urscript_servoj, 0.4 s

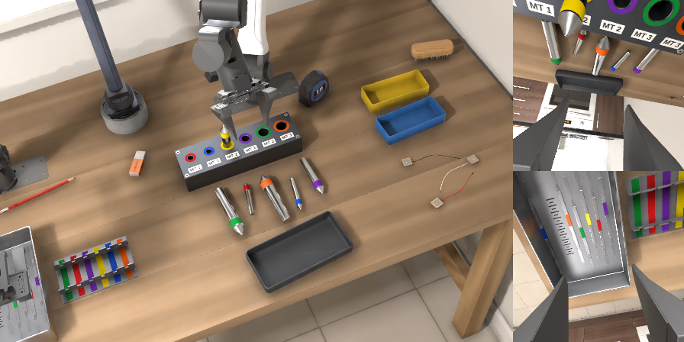R joints 0 22 77 79 89 1, 396 -296 122, 3 2 -100, 2 100 2, 75. L joints 33 -34 128 53 113 30, 268 219 144, 63 6 -78, -6 100 2, 64. Camera 1104 14 1154, -58 14 -80, 35 93 -9
servoj([-0.0013, 0.3908, 1.3467, 1.3711, 1.5473, 0.0195]) # right
rq_move(0) # right
servoj([0.5831, -0.5882, 2.2328, 0.9327, 1.9757, 0.5186]) # left
rq_move(37) # left

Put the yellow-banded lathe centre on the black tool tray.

servoj([1.1016, -0.7186, 2.4281, 0.9627, 2.4553, 0.9515]) # left
rq_move(51) # left
